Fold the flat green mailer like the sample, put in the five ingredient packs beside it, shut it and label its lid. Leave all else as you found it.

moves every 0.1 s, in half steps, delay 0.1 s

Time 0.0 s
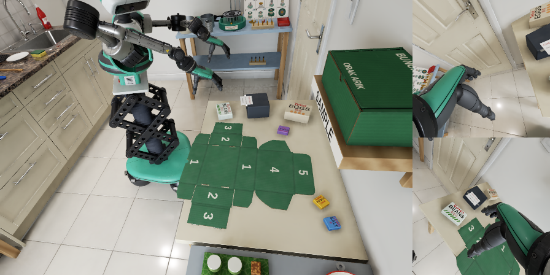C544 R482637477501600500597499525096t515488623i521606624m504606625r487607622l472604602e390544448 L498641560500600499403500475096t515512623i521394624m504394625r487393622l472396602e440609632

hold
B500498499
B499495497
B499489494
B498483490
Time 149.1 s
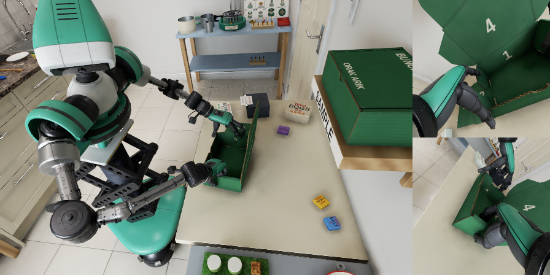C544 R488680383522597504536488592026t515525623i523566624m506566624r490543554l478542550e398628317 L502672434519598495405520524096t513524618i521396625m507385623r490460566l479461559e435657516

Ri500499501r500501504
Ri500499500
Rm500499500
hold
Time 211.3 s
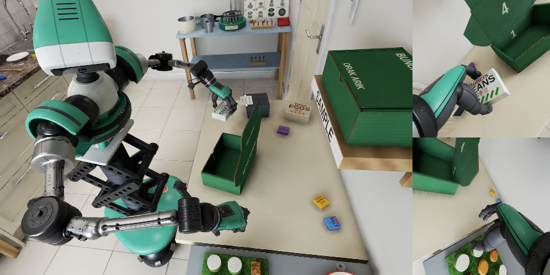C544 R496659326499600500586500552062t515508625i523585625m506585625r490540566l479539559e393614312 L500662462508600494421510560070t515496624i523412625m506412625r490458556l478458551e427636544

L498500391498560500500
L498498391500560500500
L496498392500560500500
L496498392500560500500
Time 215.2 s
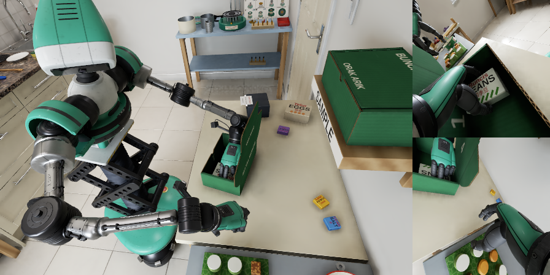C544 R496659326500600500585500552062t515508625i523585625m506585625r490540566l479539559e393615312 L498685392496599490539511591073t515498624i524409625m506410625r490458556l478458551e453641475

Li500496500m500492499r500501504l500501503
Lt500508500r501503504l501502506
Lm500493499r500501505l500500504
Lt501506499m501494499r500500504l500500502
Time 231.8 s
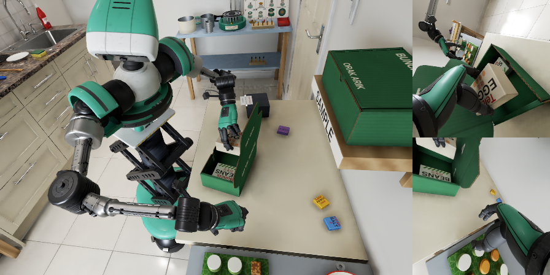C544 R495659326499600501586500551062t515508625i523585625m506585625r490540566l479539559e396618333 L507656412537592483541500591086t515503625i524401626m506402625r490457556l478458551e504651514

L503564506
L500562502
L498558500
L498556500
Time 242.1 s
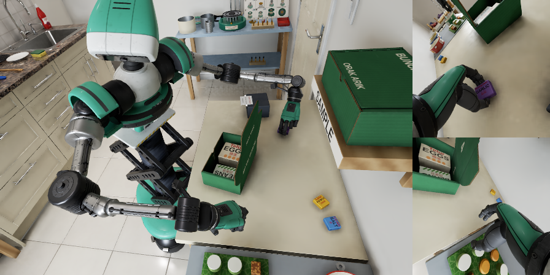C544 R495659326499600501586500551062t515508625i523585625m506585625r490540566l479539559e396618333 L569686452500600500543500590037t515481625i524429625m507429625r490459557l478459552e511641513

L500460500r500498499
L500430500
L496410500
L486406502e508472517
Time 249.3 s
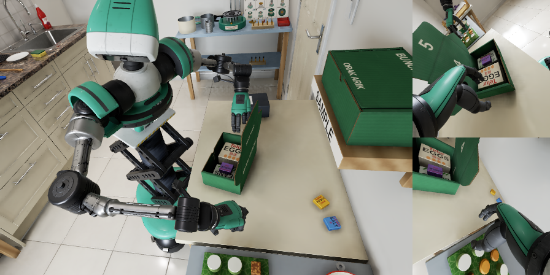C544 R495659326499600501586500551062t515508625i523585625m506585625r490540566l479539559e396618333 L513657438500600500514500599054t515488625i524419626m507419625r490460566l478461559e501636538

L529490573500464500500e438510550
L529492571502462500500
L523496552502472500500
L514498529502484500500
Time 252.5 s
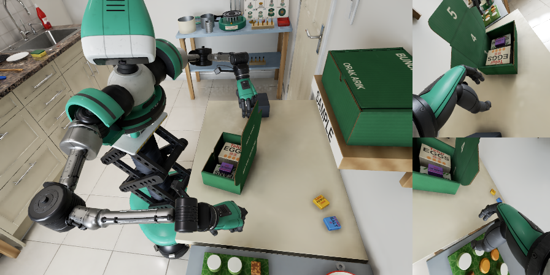C544 R495659326500600501586500551062t515508625i523585625m506585625r490540566l479539559e392614320 L521655456499600500480500598054t515488625i524419626m507419625r490460566l478461559e477632549

R466500486500508500500 L507500475500510498500 B500491523
R466500486500508500500 L507500475500510498500 B500491524
R464498486500510500500 L509500477500508500500 B500490524
R464500484500510502500 L509498475500508500500 B500491525
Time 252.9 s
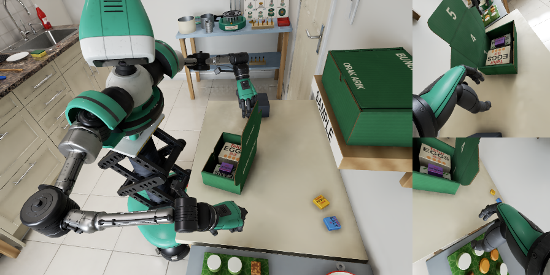C544 R495659326500600501586500551062t515508625i523585625m506585625r490540566l479539559e391611315 L521655456500600500481500598054t515488625i524419626m507419625r490460566l478461559e473637543

R464500484500510500500 L509498473500510500500 B500491525
R464500486500510500500 L509500475500510500500 B500490525
R464498484500510500500 L509500475500510500500 B500490525
R462500483500510502500 L509498473500510500500 B500490525
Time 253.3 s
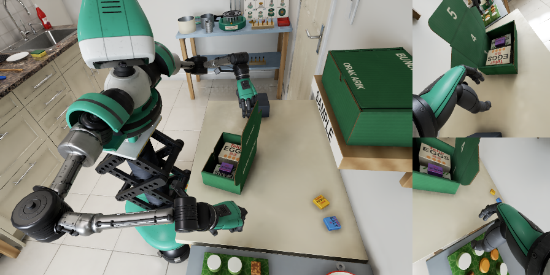C544 R494659326500600500586500551062t515508625i523585625m506585625r490540566l479539559e391608312 L521655456500600500481500598054t515488625i524419626m507419625r490460566l478461559e470639540

R462500485500510500500 L509500473500510500500 B500490525
R464500486500510500500 L509500475500510500500 B500490525
R464500484500510500500 L509498475500510498500 B501491525
R464500484500510502500 L509498475500510498500 B501491525
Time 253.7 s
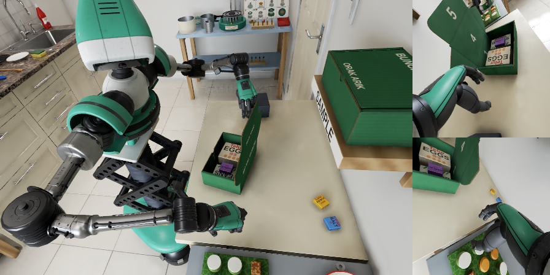C544 R494659325500600500586500551062t515508625i523585625m506585625r490540566l479539559e391603308 L521655455499600500481499598054t515488625i524419626m507419625r490460566l478461559e466641534

R464498484500510500500 L509500475500510500500 B500491525
R464498484500510500500 L509500475500510500500 B500490525
R464498484502510500500 L507500477500510500500 B500490524
R466500486502508500500 L509498475500510500500 B500491524
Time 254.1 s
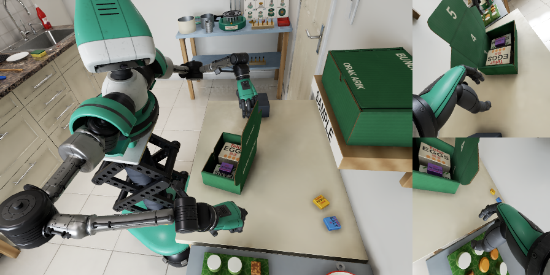C544 R494659325500600500586500550062t515508625i523585625m506585625r490540566l479539559e392598305 L521655455500600500481500598054t515488625i524419626m507419625r490460566l478461559e463642530

R468500486500508500500 L509500475498508500500 B500492523
R468498488500510500500 L509500479498508500500 B500492523
R468500488500510502500e463490509 L507500479500508500500 B500491522
R468500486500508502500 L507498477500508498500 B500491521
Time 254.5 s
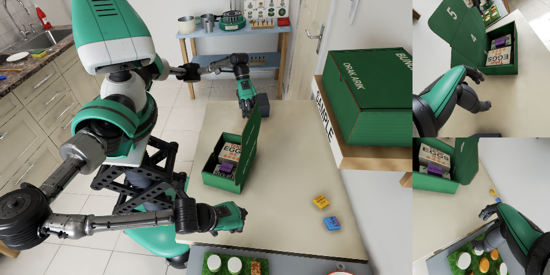C544 R495659325500600501586500550062t515508625i523585625m506585625r490540566l479539559e392595304 L521655456499600500481500598054t515488625i524419626m507419625r490460566l478461559e460642527

R470498486500508500500 L507498477500508498500 B500492521
R470500488500508500500 L507500479500508500500 B500493520
R473498491500508500500 L508500483500508500500 B500493519
R472498489500506500500 L506500483500508500500 B500493518
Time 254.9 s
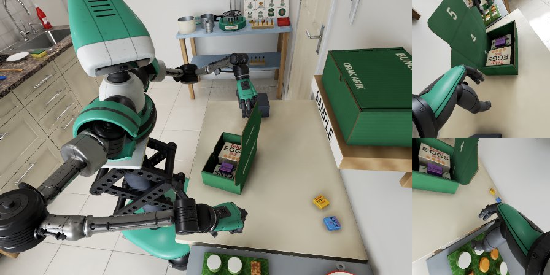C544 R494659325500600501586500550062t515508625i523585625m506585625r490540566l479539559e393592302 L521655455500600500480500598054t515488625i524419626m507419625r490460566l478461559e457641523

R474500489500506500500 L506498481500508500500 B500493518
R476500489500506500500 L506498481500506500500 B500493517
R477500491500506500500 L506500483500506500500 B500494516
R479500491500506500500 L504500485500506500500 B500494515
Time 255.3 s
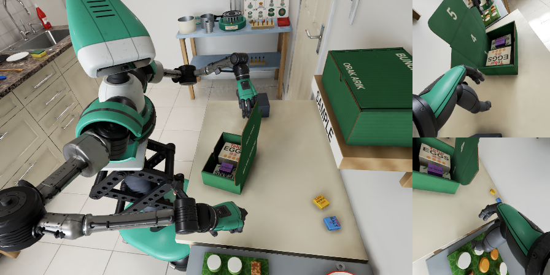C544 R494659325500600500586500551062t515508625i523585625m506585625r490540566l479539559e394590301 L521655455500600500481500598054t515488625i524419626m507419625r490460566l478461559e456641521

R481500492500506502500 L504498487500506500500 B500495514
R481498492500506502500 L504498487500504500500 B500495513
R483500492500504500500 L504500487500504500500 B500496511
R485498494500504500500 L503500490500504500500 B500496510
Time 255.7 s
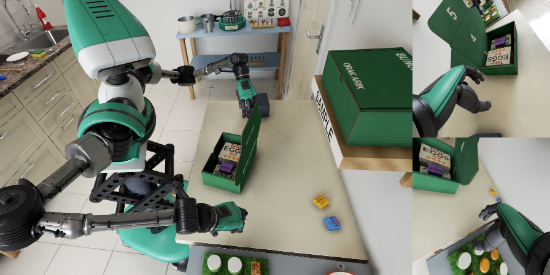C544 R494659325499600501586500551062t515508625i523585625m506585625r490540566l479539559e394588301 L521655455499600500480500598054t515488625i524419626m507419625r490460566l478461559e454640518

R487498496500504500500 L503500492500504500500 B500497509
R489500495 L503500494500504500500 B500497508
R489500495500502500500 L503500494 B500497507
R492498497500502500500 L501498494500502498500 B500497506
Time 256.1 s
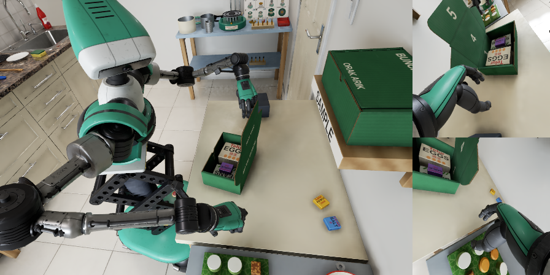C544 R494659325499600501586500551062t515508625i523585625m506585625r490540566l479539559e395587301 L521655455499600500481500598054t515488625i524419626m507419625r490460566l478461559e453640517

R494498497500502500500 L501498494 B500498505
R496500499 B500499503
B500500502
R498498500
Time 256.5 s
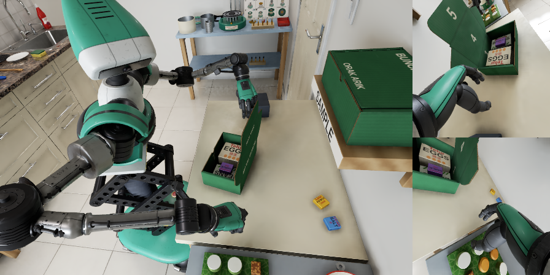C544 R495659325499600501586500551062t515508625i523585625m506585625r490540566l479539559e395587301 L521655455500600500480500598054t515488625i524419626m507419625r490460566l478461559e452640516

hold
hold
hold
R541504509496506499500
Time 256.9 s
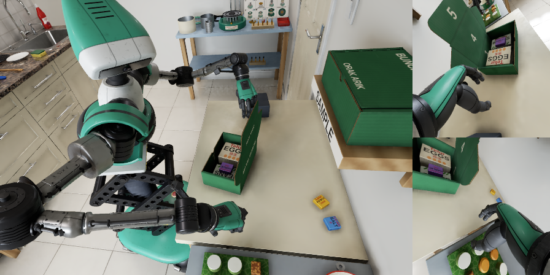C544 R494659325499600501586500551062t515508625i523585625m506585625r490540566l479539559e395587301 L521655455500600500480500598054t515488625i524419626m507419625r490460566l478461559e452640516

R583508518492510497500
R601510522492512497500
R601510522492512497500
R599508522491514495500
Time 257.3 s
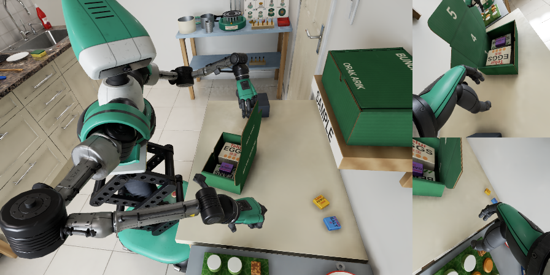C544 R514661329500600495590502544062t515508625i523585625m506585625r490540566l479539559e414589296 L521655455500600500480500598054t515488625i524419626m507419625r490460566l478461559e452640516

R599508522491514493500
R601508522491514495500
R603508521489512495500
R603510521489512495500
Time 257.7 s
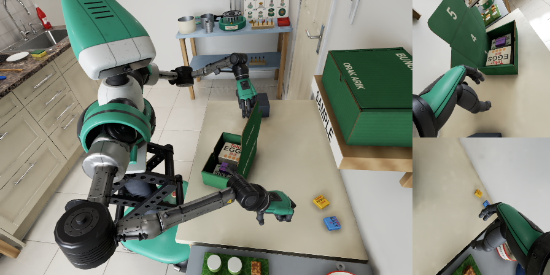C544 R535663333502599489594502535062t515508625i523585625m506585625r490540566l479539559e435602296 L521655455500600500480500598054t515488625i524419626m507419625r490460566l478461559e452640516

R601510522489514493500
R601508522491514493500e592560539
R601508522491514495500
R601506522489514495500
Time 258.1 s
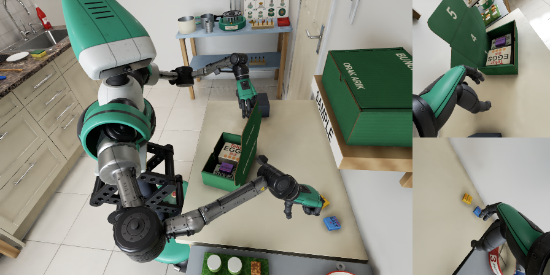C544 R554664337503599483596502527062t515508625i523585625m506585625r490540566l479539559e449613301 L521655455500600500480500598054t515488625i524419626m507419625r490460566l478461559e452640516

R599508522489512495500
R593508521491512495500
R581508518491510495500
R556504511493508495500
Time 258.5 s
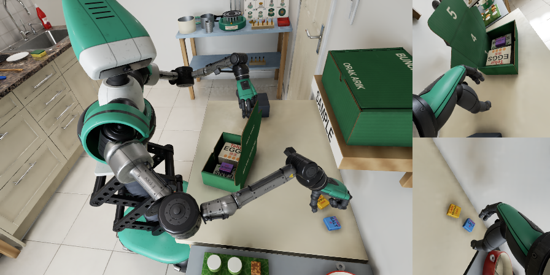C544 R576667342503597476599501517062t515508625i523585625m506585625r490540566l479539559e471622318 L521655455500600500480500598054t515488625i524419626m507419625r490460566l478461559e452640516

R531500506496504497500
R512498502
hold
R500500500
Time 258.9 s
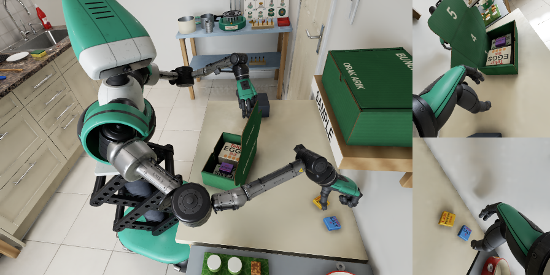C544 R580667342504597475599500515062t515508625i523585625m506585625r490540566l479539559e474623322 L521655455500600500480500598054t515488625i524419626m507419625r490460566l478461559e452640516

hold
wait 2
R499536490
R498572480500502500500
R497582478
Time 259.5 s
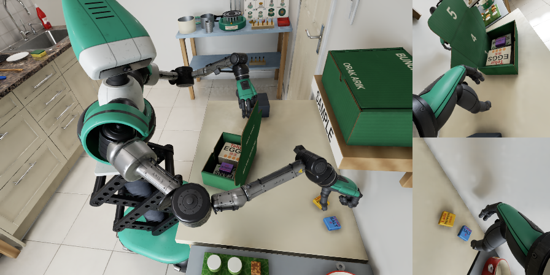C544 R580672341504597474599500515062t515508625i523585625m506585625r490540566l479539559e473625322 L521655456500600500480500598054t515488625i524419626m507419625r490460566l478461559e452640516

R500568482
R500548486
R499530492
R500514496e500498500
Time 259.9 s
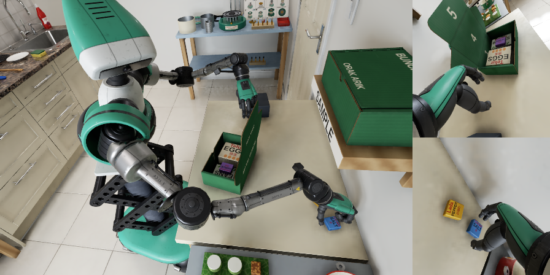C544 R580685337503597474599500514062t515508625i523585625m506585625r490540566l479539559e473629323 L521655455500600500480500598054t515488625i524419626m507419625r490460566l478461559e452640516

hold
hold
hold
Rt500502500i500497500m500497500
Rt500505500i500495500m500495500
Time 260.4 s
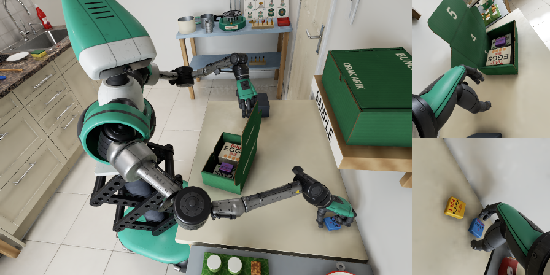C544 R580687337504597474599500514062t515508625i523585625m506585625r490540566l479539559e473628323 L521655455500600500480500598054t515488625i524419626m507419625r490460566l478461559e452640516

Rm500495500
Rt500504500i500495500m500495500
Rt500504500i500495500m500495500
Rt500504500i500495500m500495500
